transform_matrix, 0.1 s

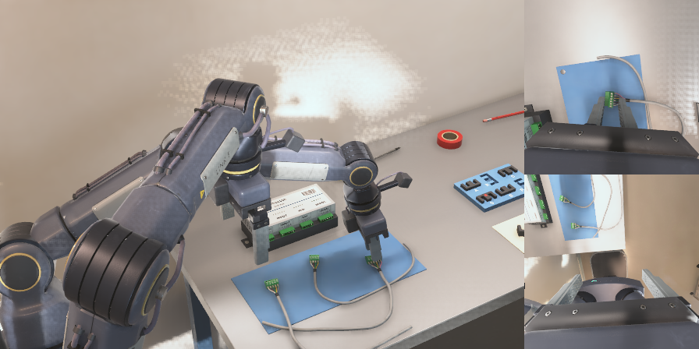R 372 -63 1167, 0 0 -100, 0 -100 0, 110. L 706 66 887, 19 -4 -98, -24 -97 0, 25. Camera 44 -860 1892, 34 74 -58, 89 -45 -5
right matrix: 1.000 -0.001 -0.002 0.372 -0.001 -1.000 0.000 -0.063 -0.002 0.000 -1.000 1.167; gripper: 0.110
left matrix: 0.954 -0.235 0.187 0.706 -0.231 -0.972 -0.044 0.066 0.192 -0.001 -0.981 0.887; gripper: 0.025

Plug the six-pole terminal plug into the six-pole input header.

right matrix: 1.000 -0.001 -0.001 0.372 -0.001 -1.000 0.000 -0.063 -0.001 0.000 -1.000 1.166
left matrix: 0.954 -0.235 0.188 0.706 -0.231 -0.972 -0.044 0.066 0.193 -0.001 -0.981 0.876
